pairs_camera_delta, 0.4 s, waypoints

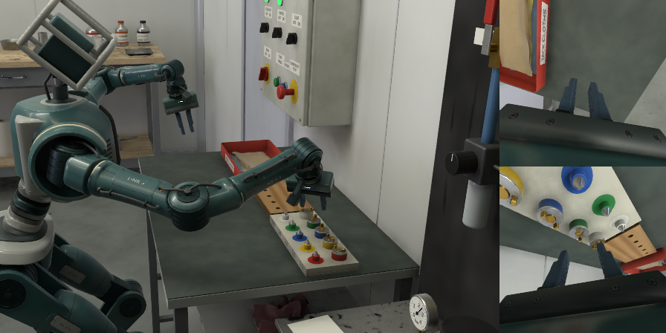R 165 96 1462, 17 60 78, -95 -12 30, 46. L -213 -126 1912, 19 90 39, -95 27 -16, 20. Base. Camera 679, 1 -94 -34

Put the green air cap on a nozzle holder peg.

R: position x=-6 y=-6 z=-6 rotation rx=-1.0 ry=+2.2 rz=+0.9 grip=+39 | L: position x=+0 y=+0 z=+0 grip=+39 | base forward=+0 left=+0 turn_left=+0.0
